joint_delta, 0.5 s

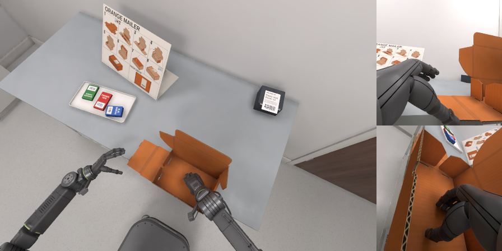R joints 67 35 -87 101 64 -46 9, 492 -16 15, 1 0 -100, 49 87 0, 46, tips 12 10 105, 18 68 105, 3 69 105, -10 69 103, -23 70 92. L joints -26 39 10 105 153 -31 -69, 434 294 56, 50 -79 -36, -76 -21 -61, 81, tips 13 11 103, 18 -89 104, 4 -90 106, -11 -90 102, -23 -85 87. Torso joints 680. Base. Camera 419 -19 851, 35 16 -92, 47 -88 2

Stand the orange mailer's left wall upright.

R491498495491496505500499t502500500i500499500m500501501r500500500l500500500 L654240579333364336439500t500500500i500500500m500500500r500501500l499497498 B500500500
